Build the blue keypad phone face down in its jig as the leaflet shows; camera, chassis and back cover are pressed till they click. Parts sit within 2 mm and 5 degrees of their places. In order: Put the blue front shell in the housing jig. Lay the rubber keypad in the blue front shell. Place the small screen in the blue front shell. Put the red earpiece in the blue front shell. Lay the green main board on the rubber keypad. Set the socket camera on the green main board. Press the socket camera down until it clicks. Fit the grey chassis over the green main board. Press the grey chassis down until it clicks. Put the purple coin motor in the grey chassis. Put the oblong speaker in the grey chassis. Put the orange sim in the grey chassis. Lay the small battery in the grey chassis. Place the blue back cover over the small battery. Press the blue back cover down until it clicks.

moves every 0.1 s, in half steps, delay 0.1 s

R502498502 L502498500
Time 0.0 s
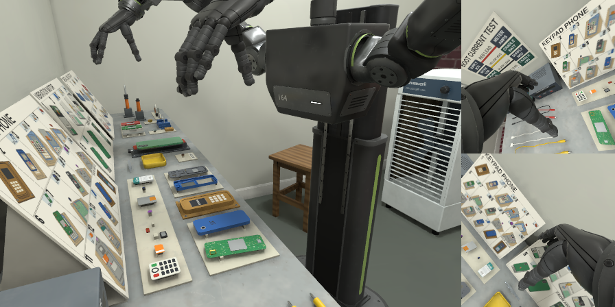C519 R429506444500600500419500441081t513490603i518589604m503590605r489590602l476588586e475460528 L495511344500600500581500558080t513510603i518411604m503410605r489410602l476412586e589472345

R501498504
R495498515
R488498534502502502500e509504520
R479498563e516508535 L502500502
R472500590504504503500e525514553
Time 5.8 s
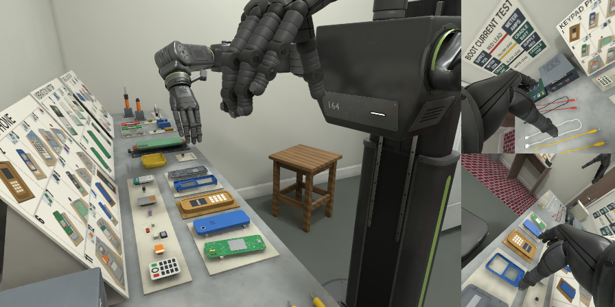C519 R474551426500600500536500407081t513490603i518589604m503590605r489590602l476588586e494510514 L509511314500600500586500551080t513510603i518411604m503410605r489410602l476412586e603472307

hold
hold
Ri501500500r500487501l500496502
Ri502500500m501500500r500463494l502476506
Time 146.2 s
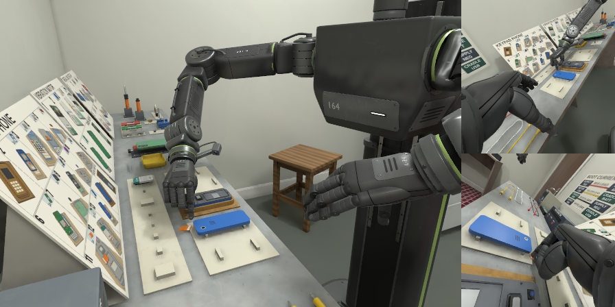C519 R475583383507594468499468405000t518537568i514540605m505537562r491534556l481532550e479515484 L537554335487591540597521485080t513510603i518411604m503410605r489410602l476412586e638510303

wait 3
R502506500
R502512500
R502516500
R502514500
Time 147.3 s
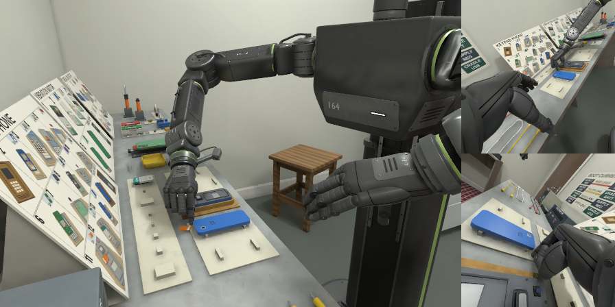C519 R475586383507594468499468405000t518537568i514540605m505537562r491534556l481532550e479517484 L537554335487591540597521485080t513510603i518411604m503410605r489410602l476412586e638510303

R497500491
R498500489
R498500489
R498498487
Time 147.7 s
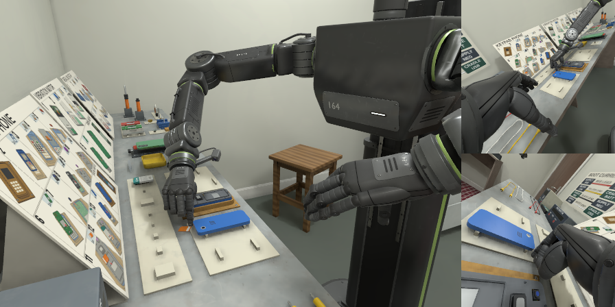C519 R475586381507594468499468405000t518537568i514540605m505537562r491534556l481532550e479518483 L537554335487591540597521485080t513510603i518411604m503410605r489410602l476412586e638510303

R498498487
R498498487
R498500489
R497500491
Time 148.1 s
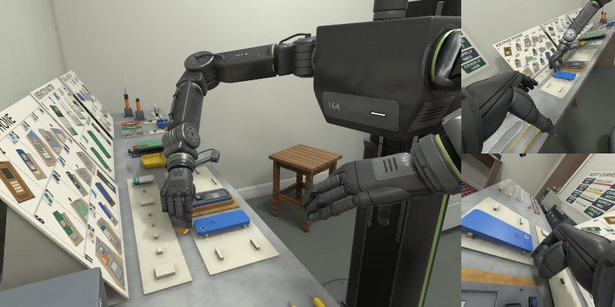C519 R474586379507594468499468405000t518537568i514540605m505537562r491534556l481532550e478518481 L537554335487591540597521485080t513510603i518411604m503410605r489410602l476412586e638510303

R499500494
R501498496i500501500
R502494498
R502488502
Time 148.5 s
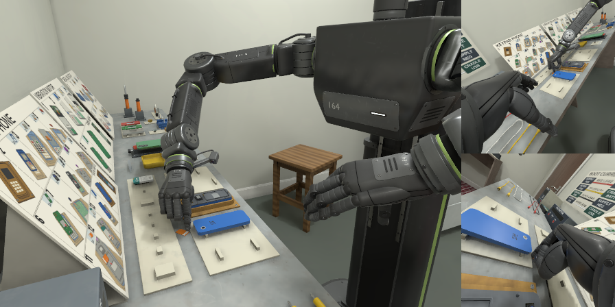C519 R474586378507594468499468405000t518537568i514540605m505537562r491534556l481532550e478519479 L537554335487591540597521485080t513510603i518411604m503410605r489410602l476412586e638510303

R499480506
R496474513i500501501
R491468519
R488468522
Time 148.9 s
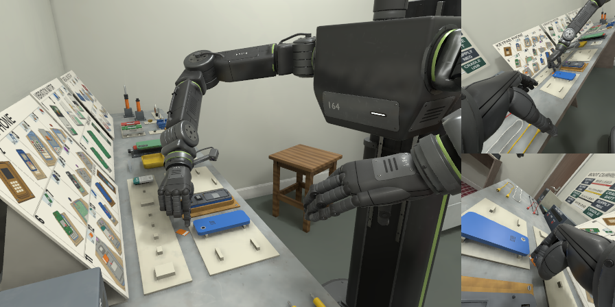C519 R474584378507594468499468405000t518537568i515539604m505537562r491534556l481532550e478517480 L537554335487591540597521485080t513510603i518411604m503410605r489410602l476412586e638510303

R490476521
R493484515
R496492509
hold
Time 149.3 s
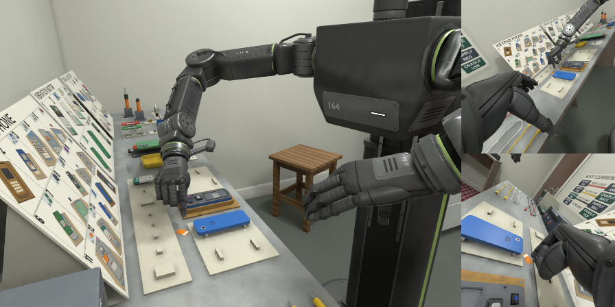C519 R472580381507594468499468405000t518537568i515540604m505537562r491534556l481532550e479516484 L537554335487591540597521485080t513510603i518411604m503410605r489410602l476412586e638510303

hold
hold
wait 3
R501504494
R499510484
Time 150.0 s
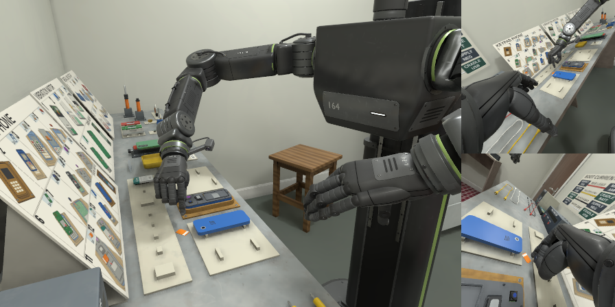C519 R471579382507594468499468405000t518537568i515540604m505537562r491534556l481532550e479516485 L537554335487591540597521485080t513510603i518411604m503410605r489410602l476412586e638510303

R497518471
R496522465e492516456
R498522465e493512460
R497516471
